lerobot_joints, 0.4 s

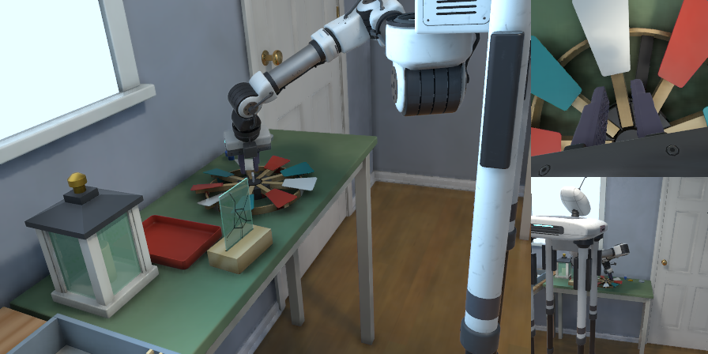R joints 67 103 -113 112 -111 67 103, 734 -192 47, 25 -31 -92, -77 -63 0, 24. Torso joints 656. Base. Camera 62 858 565, 47 -79 -40, -88 -47 -11
{"j1.pos": 66.7, "j2.pos": 103.2, "j3.pos": -112.6, "j4.pos": 111.7, "j5.pos": -110.7, "j6.pos": 67.4, "j7.pos": 102.6, "grip.pos": 22, "t1.pos": 655.8, "forward.pos": 0.0, "left.pos": 0.0, "turn_left.pos": 0.0}

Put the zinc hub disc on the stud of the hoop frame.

{"j1.pos": 67.7, "j2.pos": 105.4, "j3.pos": -110.0, "j4.pos": 113.3, "j5.pos": -108.0, "j6.pos": 68.8, "j7.pos": 102.0, "grip.pos": 22, "t1.pos": 655.8, "forward.pos": 0.0, "left.pos": 0.1, "turn_left.pos": 0.0}
